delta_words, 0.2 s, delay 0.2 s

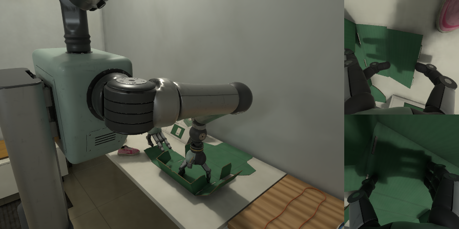R 122 683 900, 0 100 2, -94 -1 35, 109, tips 0 -64 144, 23 63 146, 0 62 146, -23 61 146. L -75 663 1129, 16 97 -19, -62 25 75, 50, tips 0 37 131, 23 -101 131, 0 -31 130, -23 -102 130. Base. Camera 702, 1 38 93, 100 -2 0

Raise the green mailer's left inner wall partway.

R left 1 down 13 near 4 tipnear 1 tipright 1 close 15t500507502i500497501m500497501r500497501 L right 19 up 31 near 22 tipnear 2 tipright 2 close 11t500488496i500497497m500500500r500498498 B500500500
